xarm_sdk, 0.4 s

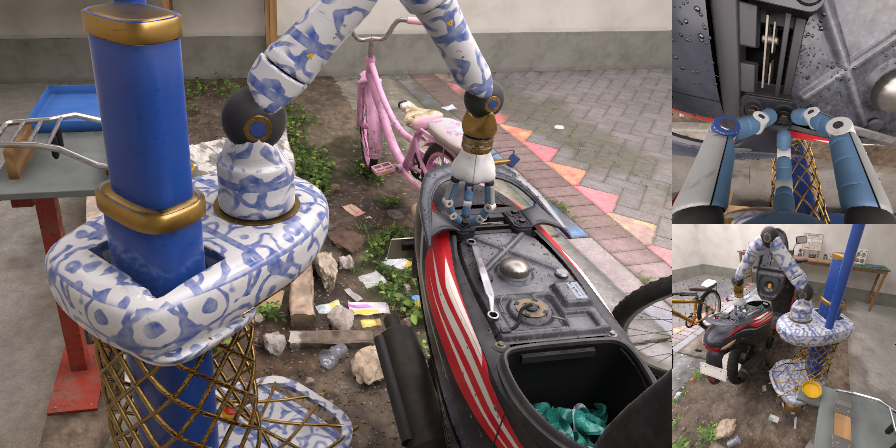R 410 -250 60, 0 1 -100, -87 -49 0, 20, tips 0 -18 147, 16 9 147, -16 9 146. Base. Camera -696 -799 705, 68 55 -49, 64 -77 3
arm.set_servo_cartesian([410.4, -249.7, 60.2, 179.9, 0.5, -60.5])
arm.set_gripper_position(122)
arm.move_thumb(0.0, -18.2, 146.8)
arm.move_index(15.6, 9.2, 146.7)
arm.move_middle(-16.0, 9.0, 146.4)
base.move(0.0, 0.0, 0.0)

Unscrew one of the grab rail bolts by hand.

arm.set_servo_cartesian([410.5, -249.1, 54.3, 179.8, 0.2, -107.9])
arm.move_thumb(0.0, -18.2, 147.0)
arm.move_index(15.8, 9.4, 146.8)
arm.move_middle(-16.1, 9.0, 146.3)
